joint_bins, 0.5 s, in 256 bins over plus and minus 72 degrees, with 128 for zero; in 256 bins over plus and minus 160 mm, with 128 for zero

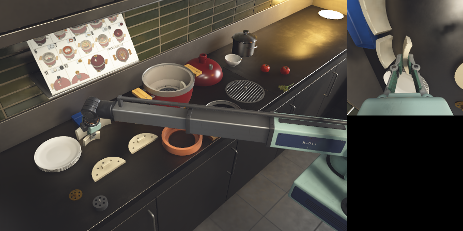R joints -36 88 272 272 -13 -71 128, 948 586 59, 37 0 -93, -93 0 -37, 13. Torso joints 715. Base. Camera -44 955 1028, 56 -50 -65, -67 -75 0

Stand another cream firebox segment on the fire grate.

128 129 126 126 128 127 128 0 128 128 128 128
